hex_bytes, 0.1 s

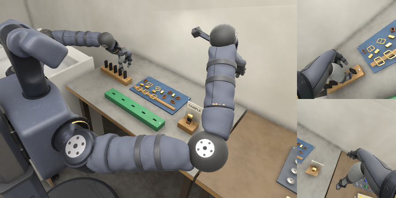R 279 469 658, 0 100 0, 73 0 68, 96, tips 15 -12 123, 21 106 124, 4 106 125, -13 107 122, -28 104 102. L -103 697 1057, 0 100 0, -65 0 -76, 17, tips 15 -24 124, 15 -69 125, 6 -43 75, -10 -40 66, -21 -40 59. Base. Camera 802, 2 66 75, 100 -3 0

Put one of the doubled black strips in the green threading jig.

800800800800800800000800800800800800800800800800800800800800800800800800800800800800D24800800800800800800800800800800800800800800800800800800
